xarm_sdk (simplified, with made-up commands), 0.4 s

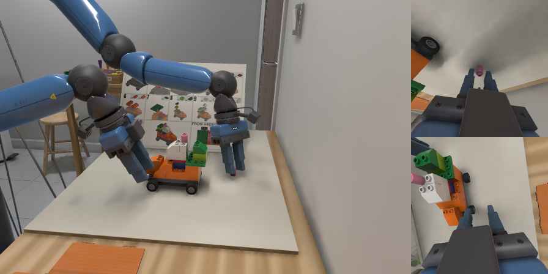R 488 -58 83, 40 15 -90, 10 -99 -12, 38. L 682 100 35, 22 -21 -95, 69 73 0, 26. Base. Camera 743 -614 396, -18 92 -36, 98 20 1
right.set_servo_cartesian([488.4, -58.1, 83.3, -172.2, -24.3, 2.7])
right.set_gripper_position(340)
left.set_servo_cartesian([682.5, 100.4, 35.3, -180.0, 17.4, 136.6])
left.set_gripper_position(231)
base.move(0.0, 0.0, 0.0)

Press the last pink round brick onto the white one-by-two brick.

right.set_servo_cartesian([488.3, -58.1, 83.3, -172.2, -24.3, 2.7])
left.set_servo_cartesian([682.1, 99.8, 28.9, -180.0, 17.5, 136.6])
